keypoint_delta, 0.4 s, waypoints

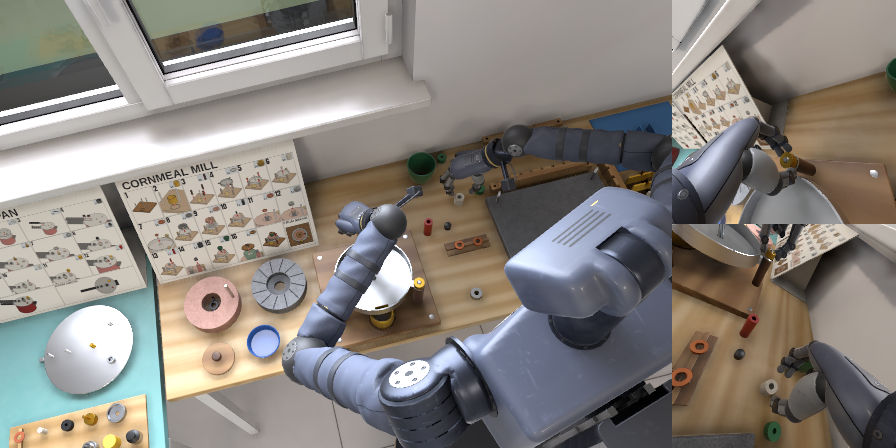R 208 1248 762, 0 100 0, -99 0 13, 35, tips 15 22 124, 24 72 125, 6 72 125, -10 40 66, -21 39 60. L -47 1185 624, 0 100 1, 70 1 -72, 24, tips 15 -28 124, 23 -66 125, 6 -67 125, -10 -40 66, -22 -39 59. Base. Camera 1307, -8 88 48, 100 9 0

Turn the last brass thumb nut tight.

R500500500504500499495500500t500500500i500500500m500500500r500500500l500500500 L500500500480501512519501485t504464484i498520493m499520492r500500496l501500497 B500500500
